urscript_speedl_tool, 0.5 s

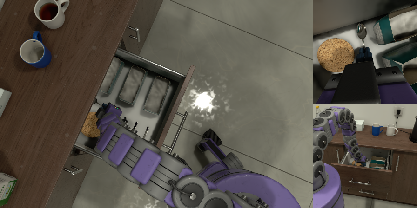R -195 1567 131, -25 87 43, 53 -24 81, 6. Base. Camera 1592, 0 100 9, 100 0 0

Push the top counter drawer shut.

speedl(in_tool([-0.006, -0.004, 0.015, 0.00, 0.00, 0.00]), a=5)
rq_move(255)
set_base([0.000, 0.000, 0.000])
